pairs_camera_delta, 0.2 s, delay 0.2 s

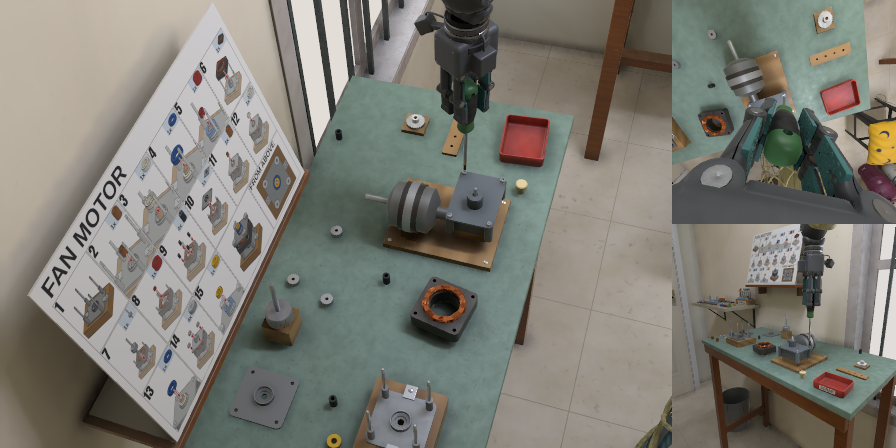R 200 -190 1392, 10 59 80, 81 -51 28, 31. Camera 1278, -9 -59 -80

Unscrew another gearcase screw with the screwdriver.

position x=+2 y=-1 z=+0 rotation rx=+4.5 ry=+27.7 rz=+37.9 grip=-11
